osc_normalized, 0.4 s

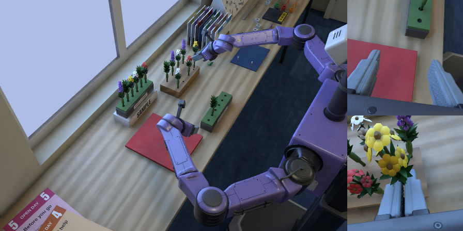R 735 -248 129, 70 5 -71, 7 -100 0, 8. L 517 158 147, 5 -69 -72, -100 -7 0, 68. Base. Camera 75 909 1225, 37 -54 -76, -82 -57 1

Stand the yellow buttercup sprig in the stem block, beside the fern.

[-0.321, 0.192, 0.130, 0.000, 0.000, 0.000, 0.87, 0.000, 0.000, 0.000, 0.000, 0.000, 0.000, -0.45, 0.000, 0.000, 0.000]
